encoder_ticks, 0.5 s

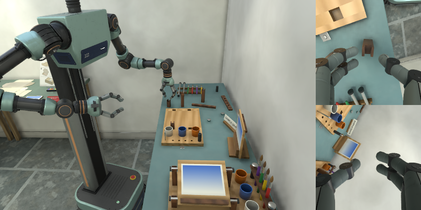R joints -55 62 135 -156 -12 159, 344 -182 310, 70 69 -19, -23 47 85, 26, tips 0 -22 146, 12 21 147, -12 21 147. L joints -6 29 101 29 -94 0, 386 377 91, 0 0 -100, -100 10 0, 33, tips 0 26 145, 12 -24 146, -12 -24 147. Torso joints 865. Base. Camera 843 -909 767, -34 81 -48, 93 36 -6
1418,2752,3583,269,1909,3858,26,0,-22,146,12,21,147,-12,21,147,1977,2376,3200,2375,980,2046,33,0,26,145,12,-24,146,-12,-24,147,865,0,0,2048

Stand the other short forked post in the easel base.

1418,2752,3583,269,1909,3859,26,0,-22,146,12,21,147,-12,21,147,1981,2356,3170,2354,1001,2026,33,0,26,145,12,-24,146,-12,-24,147,865,0,0,2048
